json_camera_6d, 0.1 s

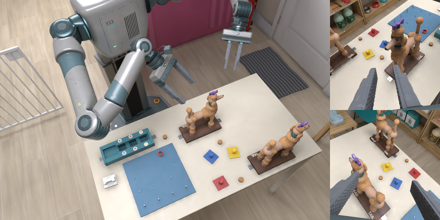R 90 -80 1044, 69 59 42, -39 79 -47, 103. L 307 -200 1179, -15 97 21, -96 -20 21, 32. Base. Camera 2018, -8 -54 -84
{"right": {"position": [0.090, -0.080, 1.044], "rotation": [0.607, -0.163, -0.778, -0.391, 0.791, -0.471], "gripper": 0.103}, "left": {"position": [0.307, -0.200, 1.179], "rotation": [-0.247, 0.167, -0.954, -0.957, -0.199, 0.213], "gripper": 0.032}, "base": [0.000, 0.000, 0.000]}

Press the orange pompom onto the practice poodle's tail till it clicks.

{"done": true}
